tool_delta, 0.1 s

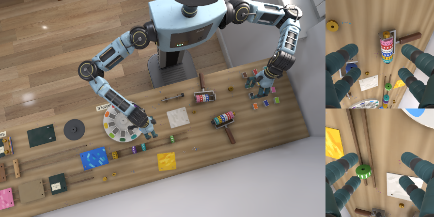R -56 1048 12, 24 94 -25, -20 30 93, 54, tips 19 -35 131, 19 35 132, -19 35 131, -19 -36 131. L 472 963 210, -16 91 -39, 26 -35 -90, 54, tips 19 35 131, 19 -35 131, -19 -35 131, -19 35 131. Base. Camera 1164, 0 99 12, 100 0 0

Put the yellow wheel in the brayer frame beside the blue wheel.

R571478493501500498499t500501500m500500500r500500500 L500500500500500500501t500501500i500500500m500500500r500501500 B500500500
